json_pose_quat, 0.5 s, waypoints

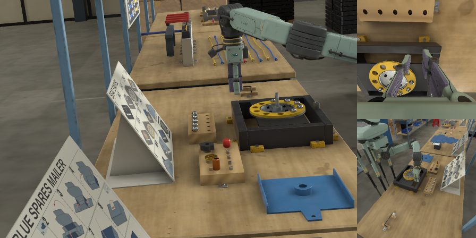R 723 -183 131, -1 0 -100, 0 -100 0, 28. Base. Camera 856 1699 614, 4 -96 -29, -100 -1 -9
{"arm": {"position": [0.723, -0.183, 0.131], "rotation": [0.001, -1.000, 0.001, 0.006], "gripper": 0.028}, "base": [0.000, 0.000, 0.000]}

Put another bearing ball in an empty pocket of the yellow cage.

{"arm": {"position": [0.856, -0.205, 0.099], "rotation": [-0.001, -1.000, 0.001, 0.002]}}
